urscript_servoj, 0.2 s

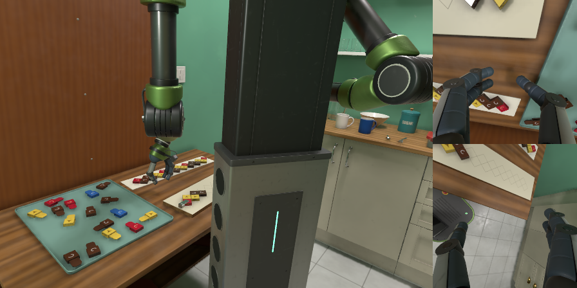R joints -8 -56 141 19 -85 30, 202 -179 244, 56 0 -83, 72 -49 48, 126, tips 0 -75 146, 12 74 147, -12 74 147. L joints -13 -8 88 -27 -105 -43, 375 202 74, 10 -3 -99, -55 83 -8, 38, tips 0 28 145, 12 -27 147, -12 -27 147. Torso joints 827. Base. Camera -675 320 570, 90 -30 -31, -30 -95 5
servoj([-0.1399, -0.9762, 2.4676, 0.3292, -1.4862, 0.5273]) # right
rq_move(0) # right
set_thumb([0.000, -0.075, 0.146]) # right
set_index([0.012, 0.074, 0.147]) # right
set_middle([-0.012, 0.074, 0.147]) # right
servoj([-0.2264, -0.1325, 1.5438, -0.4691, -1.8262, -0.7519]) # left
rq_move(177) # left
set_thumb([0.000, 0.028, 0.145]) # left
set_index([0.012, -0.027, 0.147]) # left
set_middle([-0.012, -0.027, 0.147]) # left
set_torso([0.827])
set_base([0.000, 0.000, 0.0000])

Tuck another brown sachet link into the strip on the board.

servoj([-0.0835, -0.0887, 1.4820, -0.6504, -1.6341, -1.1619]) # left
rq_move(178) # left
set_thumb([0.000, 0.029, 0.145]) # left
set_index([0.012, -0.028, 0.147]) # left
